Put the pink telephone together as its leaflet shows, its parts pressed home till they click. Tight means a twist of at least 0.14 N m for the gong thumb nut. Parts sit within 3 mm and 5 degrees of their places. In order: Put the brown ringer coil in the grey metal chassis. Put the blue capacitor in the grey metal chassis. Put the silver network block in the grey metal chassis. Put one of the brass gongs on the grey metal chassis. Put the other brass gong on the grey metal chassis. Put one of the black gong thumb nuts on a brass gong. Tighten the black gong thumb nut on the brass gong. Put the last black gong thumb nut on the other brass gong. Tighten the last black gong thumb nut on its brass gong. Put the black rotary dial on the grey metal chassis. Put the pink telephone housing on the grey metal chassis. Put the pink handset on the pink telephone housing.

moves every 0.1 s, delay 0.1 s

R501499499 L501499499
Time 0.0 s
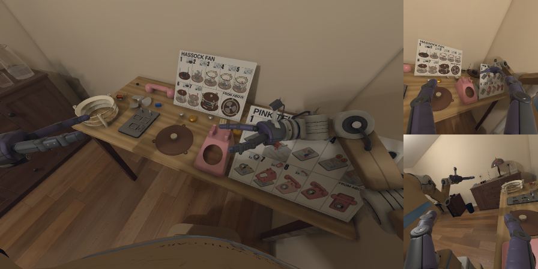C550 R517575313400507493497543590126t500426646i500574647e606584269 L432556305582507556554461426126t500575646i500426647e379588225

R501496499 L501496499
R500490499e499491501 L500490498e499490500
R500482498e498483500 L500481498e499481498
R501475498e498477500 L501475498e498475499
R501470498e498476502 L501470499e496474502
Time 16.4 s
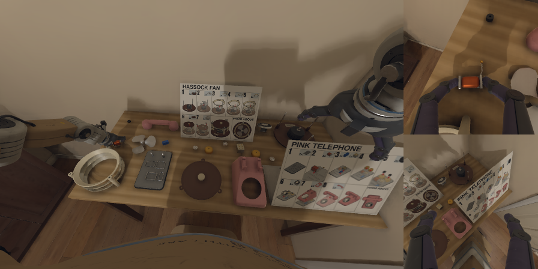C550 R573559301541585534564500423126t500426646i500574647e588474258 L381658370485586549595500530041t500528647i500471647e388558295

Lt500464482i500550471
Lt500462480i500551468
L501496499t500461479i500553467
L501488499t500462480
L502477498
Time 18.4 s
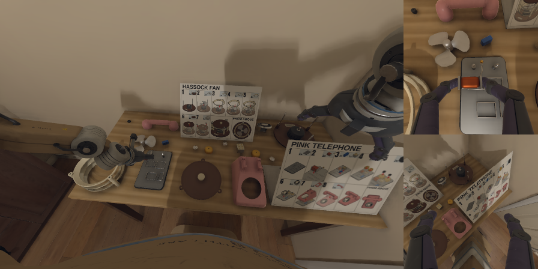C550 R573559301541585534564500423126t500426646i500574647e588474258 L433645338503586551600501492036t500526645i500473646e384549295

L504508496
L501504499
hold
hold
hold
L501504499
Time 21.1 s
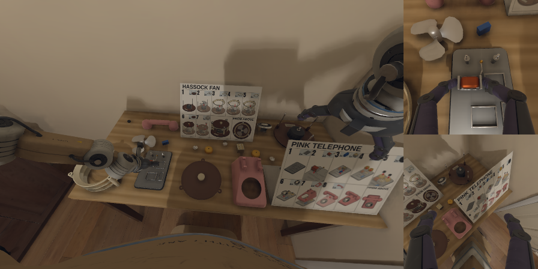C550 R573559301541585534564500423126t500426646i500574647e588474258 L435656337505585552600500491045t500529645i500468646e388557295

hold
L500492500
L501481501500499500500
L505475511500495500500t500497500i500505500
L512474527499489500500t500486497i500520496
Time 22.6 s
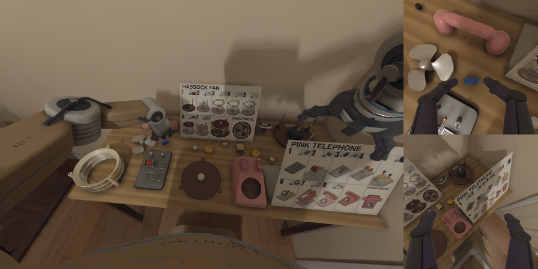C550 R573559301541585534564500423126t500426646i500574647e587473257 L448649371481588544592501539048t500533646i500468647e427557309

hold
hold
hold
hold
L499498498
L498499498
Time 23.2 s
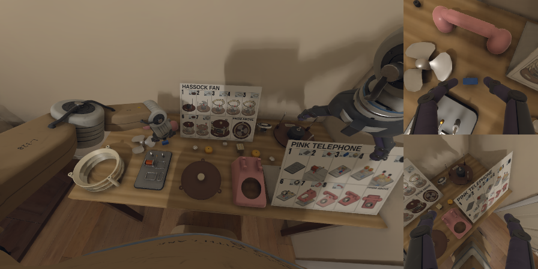C550 R573559301541585534564500423126t500426646i500574647e587474257 L448650371481588544592500540048t500533646i500468647e428559308

hold
hold
hold
L499506499500501500500
L499514499
L499517499500501500500
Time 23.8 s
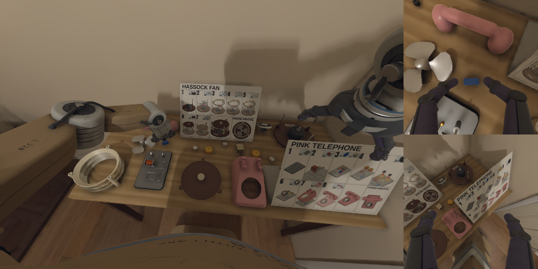C550 R573559301541585534564500423126t500426646i500574647e587473257 L447653371481588544592500539048t500533646i500468647e428559308

L500514499t500494500i500506500
L500511498t500488500i500512500
L500506498t500492500i500509500
L500502498t500490497i500515496
Lt500477490i500533485
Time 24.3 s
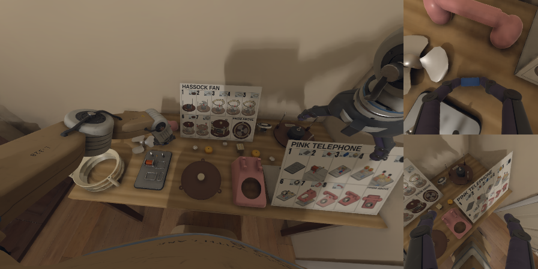C550 R573559301541585534564500423126t500426646i500574647e587474257 L447659371481588544592500538033t500524646i500475647e431564307

Lt500465481i500549469
Lt500463479i500551466
L499497498i500551466
L499487497t500464480
L499476495
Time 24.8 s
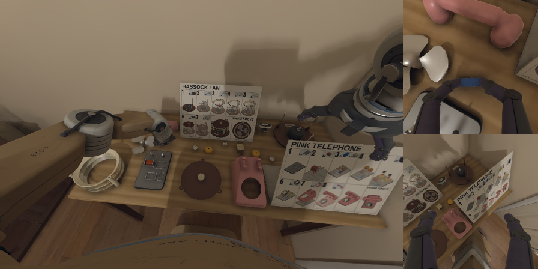C550 R573559301541585534564500423126t500426646i500574647e587473257 L447659371481588544592500538029t500522645i500476646e431564306

L498469485
L496468474
L495470471
L495476474
L497486484
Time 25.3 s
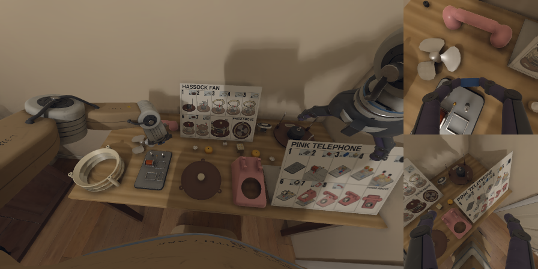C550 R573559301541585534564500423126t500426646i500574647e587473257 L446644361482587545592500538029t500522645i500476646e418555309

L499494493
hold
hold
hold
B503493496
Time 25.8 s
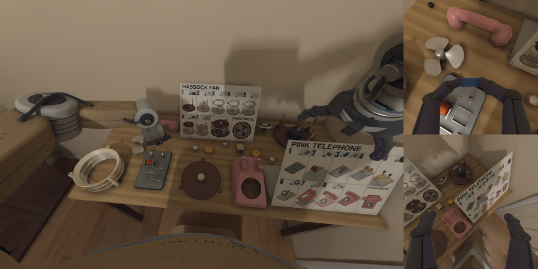C550 R573559301541585534564500423126t500426646i500574647e587474257 L446642359481588545592500538029t500522645i500476646e416553309

B507482489
B511469482
B514457476
B517448470
B520441466
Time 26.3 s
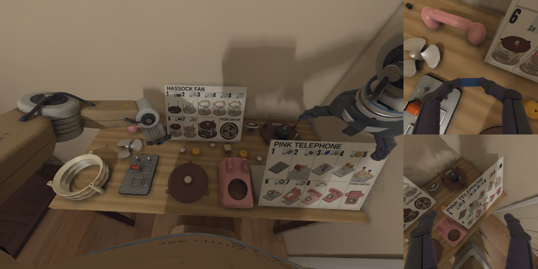C550 R574559301541585534564500423126t500426646i500574647e586474258 L447643359481588544592500538029t500522645i500476646e414553307

L500498498 B520438465
B520439466
B518445468
B516451472
B513462478
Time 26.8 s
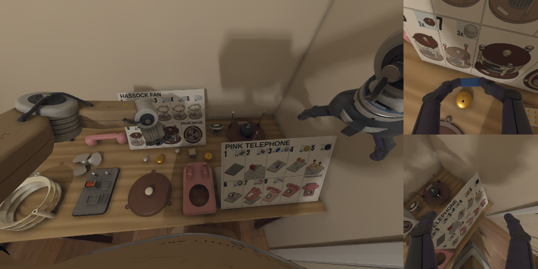C550 R573559301540585534564500423126t500426646i500574647e584473257 L445642358481588544592501538029t500522645i500476646e412553307

B509475486
B504489493
hold
hold
hold
